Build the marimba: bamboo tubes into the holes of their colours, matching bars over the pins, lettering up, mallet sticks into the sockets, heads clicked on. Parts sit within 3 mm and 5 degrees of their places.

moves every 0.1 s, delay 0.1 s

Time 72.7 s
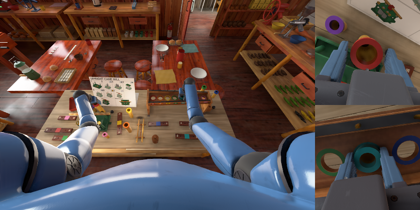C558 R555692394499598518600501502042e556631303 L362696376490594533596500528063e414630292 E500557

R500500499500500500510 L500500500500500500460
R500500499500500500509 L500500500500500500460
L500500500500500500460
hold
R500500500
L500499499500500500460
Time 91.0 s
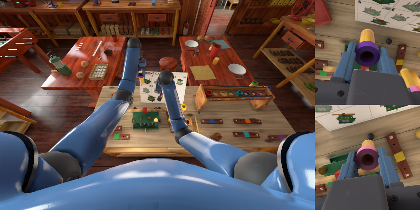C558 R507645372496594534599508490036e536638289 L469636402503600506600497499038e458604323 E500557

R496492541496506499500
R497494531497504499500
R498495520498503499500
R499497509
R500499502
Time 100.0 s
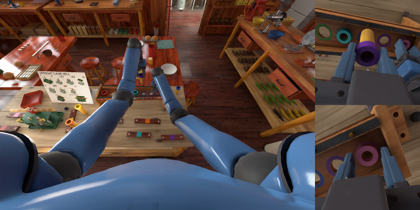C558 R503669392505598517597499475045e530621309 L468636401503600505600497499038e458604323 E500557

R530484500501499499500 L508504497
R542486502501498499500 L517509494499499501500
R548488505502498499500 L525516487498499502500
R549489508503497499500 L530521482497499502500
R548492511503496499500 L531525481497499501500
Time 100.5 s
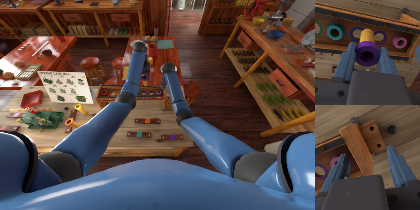C558 R523661394506598520598498478065e538624308 L476642397501600503600499500038e461606321 E500557

R548495514503495499500 L527526483498499501500
R547497516504495500500 L516525489498499500500
R546498517505494500500 L506520496
R546499518506494500500 L501511499
R546499518506494500500 L500503499
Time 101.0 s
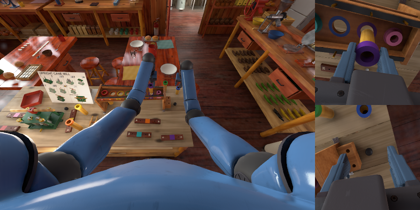C558 R549659403504596528599499488065e550625310 L486654392500600499600500502038e467612316 E500557

R547499517506493500500
R547499516506493501500
R547498515507493501500
R547498515507493500500
R546498514507493500500
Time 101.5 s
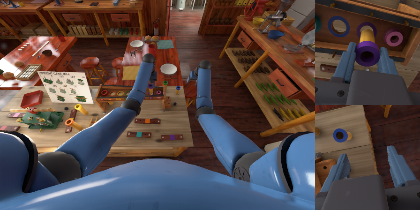C558 R575659413498592539600501502065e563622312 L486655392500600500600500502038e466613316 E500557

R544497513507494500500
R535497509506495500500 L500500500
R524498506504497500500
R512499503
R503499501
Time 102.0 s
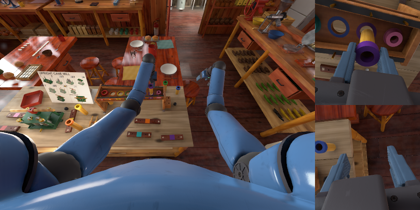C558 R593658419494588547599501511065e575617315 L486655392500600500600500502038e466613316 E500557

hold
hold
hold
hold
L499502500
L499505500
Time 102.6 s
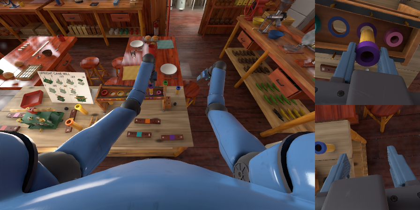C558 R594658419494588547599501511065e575616315 L486655392500600500600500502038e467613316 E500557

L499507500501500500500
L499507500
L500508500
L500511500
L500515500
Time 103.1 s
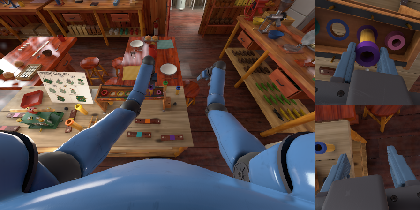C558 R594658419494588547599501511065e575616315 L486659392500600500600500502038e466614315 E500557

L500520499
L500526500
L500529500
L500523500
L500515499500500500510
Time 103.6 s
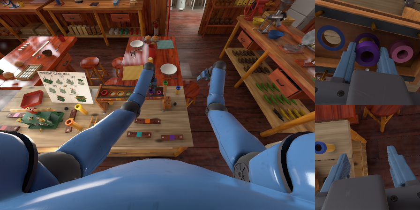C558 R593658419494588547599501511065e575616315 L486671392500600500600500502038e466615314 E500557

L500507499500500500508
hold
hold
L500498500
L500490500
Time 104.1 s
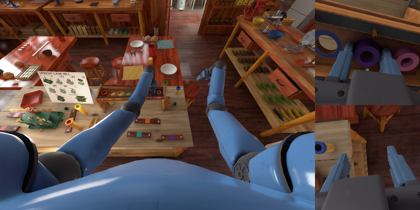C558 R593658419494588547599501511065e575616315 L486675392500600500600500502046e466615314 E500557

L499480500500500500523
L493474500
L485472500501499500500
L471477499
L459484499502498501500
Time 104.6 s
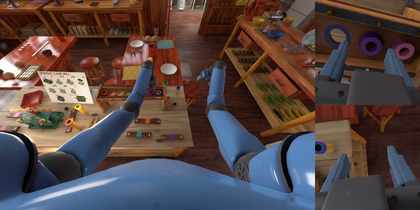C558 R593658419494588547599501511065e575616315 L483665392500600501600500502069e464616314 E500557

L452489499502498501500
L450492499502498500500
L450494499502498500500
L450495499502498501500
L449495499502498501500
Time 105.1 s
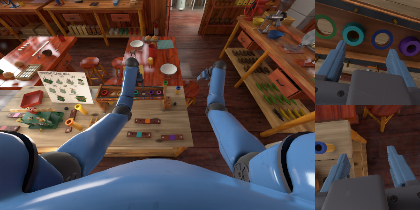C558 R594658419494588547599501511065e576616315 L458659391500600505600500506069e453622311 E500557

L449496498503498500500
L450496498503498500500
L450496498502498501500
L450496498503498501500
L450496498503497500500
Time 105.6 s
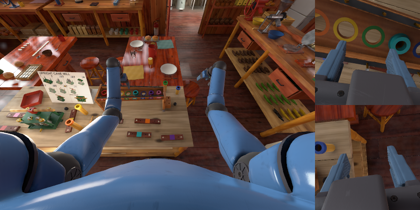C558 R594658419494588547599501511065e575616315 L430656390499600510600500510069e440624309 E500557

L450497497503497500500
L450497497503498501500
L451499497502498501500
L453501497502498500500
L463503497502499500500
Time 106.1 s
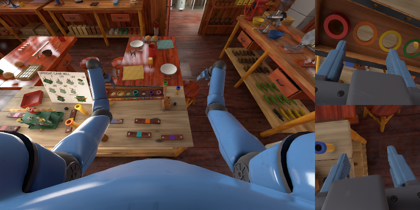C558 R594658419494588547599501511065e575616315 L402655388498599515599500514069e427622307 E500557

L475503498502499501500
L488502499
L497500500
hold
hold
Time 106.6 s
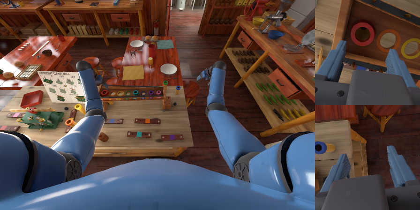C558 R594658419494588547599501511065e576616315 L390657387497598517599500515069e422621306 E500557

B500500501
B499501509
B497502524
L498500499 B495502540
B493503552
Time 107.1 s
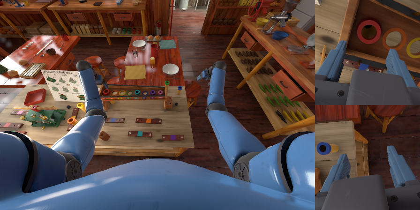C558 R593659419494588547599502511065e574616314 L390656387497599517599501515069e421621306 E500557

B491504561
B491504566
B491503566
B492503561
B493503552
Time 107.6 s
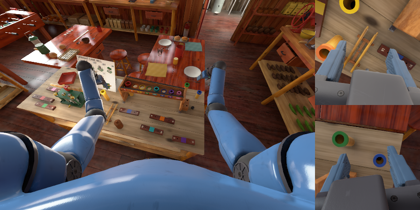C558 R594658419494588547599501511065e576616315 L390657387497598517599500516069e422621306 E500557

B495502539
B497501523
hold
hold
hold
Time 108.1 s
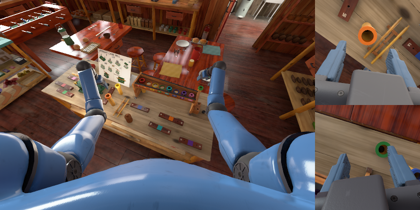C558 R594658419494588547599501511065e576616315 L390657387497598517599500515069e422621307 E500557

hold
hold
hold
R499500499 L499501499
R500507500e500507500 L500507500e500507500
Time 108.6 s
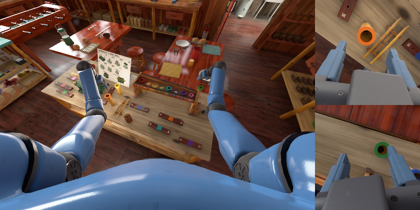C558 R594658419494588547599501511065e576616315 L390656387497598517599500515069e422621306 E500557

R501516500e500516500 L501515500e500516500
R501522500e500521500 L501522500e500521500
R500525500e500521500 L500525501e500522499
R500524500e500521500 L500524500e500521499
R500520500e500520500 L500520499e500521500
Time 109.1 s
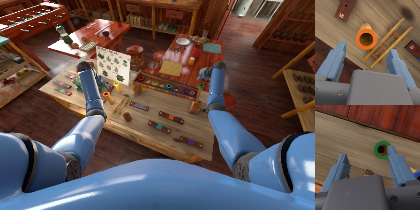C558 R593660419494588547599501511065e575616314 L390658387497598517599500515069e421622306 E500557

R500517500e500520500 L500517499e500520500
R500512499e500519500 L500513500e499518501
R500505499e500511500 Le499510501
hold
hold
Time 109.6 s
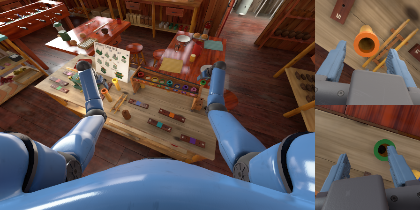C558 R594658419494588547599501511065e575616315 L390656387497598517599500515069e422621306 E500557

hold
hold
L500508500
L499516500500500500494
L499519500
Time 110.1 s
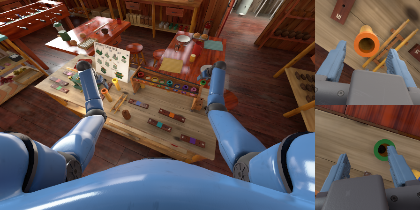C558 R594658419494588547599501511065e575616315 L390658387497598517599500516069e422622306 E500557

L499518500500500499492
L500514500
L500509500
R500500500
hold
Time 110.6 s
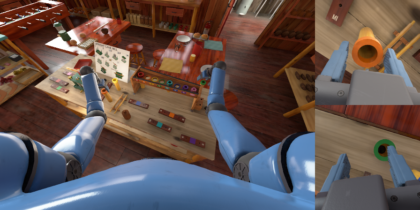C558 R594658419494588547599501511065e575616315 L390666387498599517599499516061e422623305 E500557

hold
L500500500500500501460
L500500500500500501460
L500500499500500500460
L500500499500500499460
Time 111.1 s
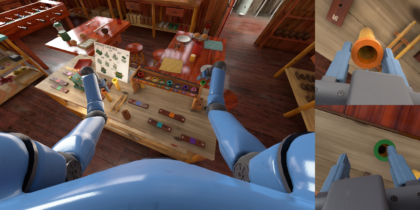C558 R594658419494588547599501511065e575616315 L390666388497599517599500515048e422623305 E500557

L500500500500500500490
L500500500500500500490
R501500500 L500498500500500500490
R507502500501499500500 L500489500
R514504501503498500500 L502478501501501500500
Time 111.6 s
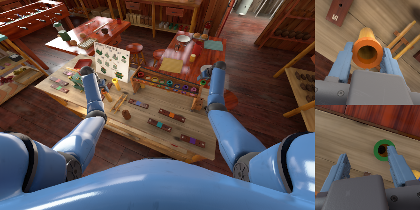C558 R594659419494588547599501511065e576616315 L390666387497599517599500515048e422623305 E500557

R518505501503497499500 L510467507502505501500
R517505501503497499500 L519460514503509502500
R511503500502498500500 L526459519504512502500
L531461521506514502500
L533463522506515503500
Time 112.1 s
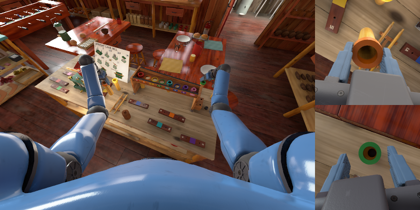C558 R601661419492586551599500515065e579615314 L399647394498597523600502501048e424619310 E500557

L534465521506515503500
L535464520506515503500
L537464519507515503500
L538465518507516503500
L539466516506516503500
